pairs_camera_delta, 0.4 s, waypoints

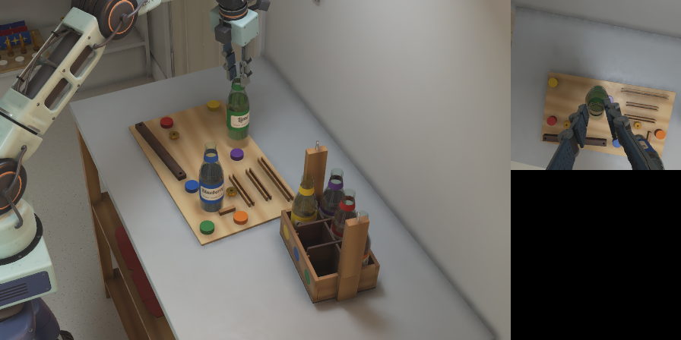R -41 -227 1835, 4 67 75, 78 44 -44, 29. Base. Camera 1309, 3 -73 -68

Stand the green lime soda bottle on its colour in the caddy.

position x=+28 y=+71 z=-127 rotation rx=-0.5 ry=+12.2 rz=+11.5 grip=-28 | base forward=+0 left=+0 turn_left=+0.0
